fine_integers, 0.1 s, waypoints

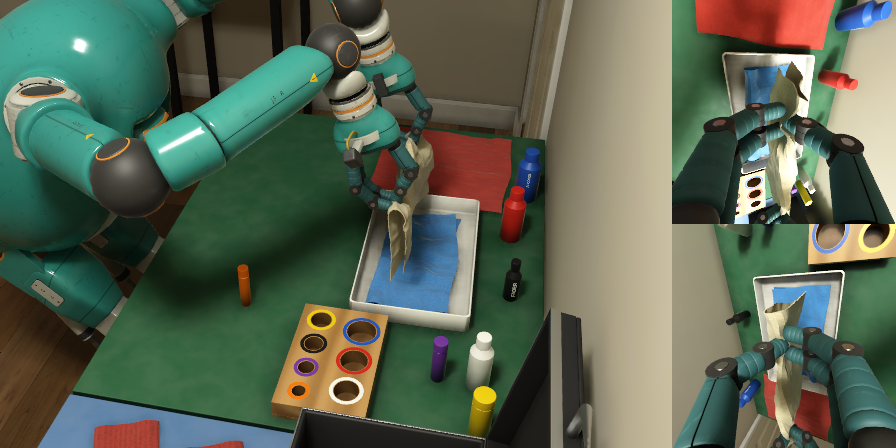R 626 -233 185, 37 0 -93, -93 0 -37, 0, tips 0 -4 141, 12 6 143, -12 7 144. L 625 -61 180, 37 0 -93, 93 0 37, 0, tips 0 7 143, 12 -7 143, -12 -5 143. Base. Camera 738 -1136 847, -17 77 -62, 98 21 0
62648,-23277,18490,-20174,20119,-3925,0,0,-401,14139,1151,644,14349,-1151,722,14383,62478,-6051,18046,20120,20177,3851,0,0,713,14321,1152,-658,14333,-1152,-537,14312,0,0,0

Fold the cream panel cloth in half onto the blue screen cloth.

65052,-23369,17957,-19894,19860,-4333,0,0,93,13905,1152,-297,13857,-1151,-248,13871,64821,-6166,17429,19834,19947,4089,0,0,-97,13908,1152,197,13844,-1152,275,13893,52,-55,5
